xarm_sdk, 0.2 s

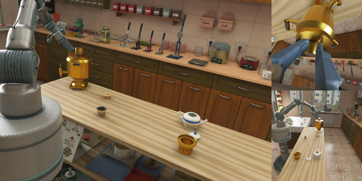R 705 296 278, 44 -46 -77, 74 67 2, 25. Base. Camera -546 -708 660, 86 34 -39, 40 -91 9
arm.set_servo_cartesian([705.4, 296.1, 278.1, 178.4, 39.8, 131.0])
arm.set_gripper_position(238)
base.move(0.0, 0.0, 0.0)

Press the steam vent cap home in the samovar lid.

arm.set_servo_cartesian([705.4, 294.7, 269.0, 179.9, 39.0, 132.0])
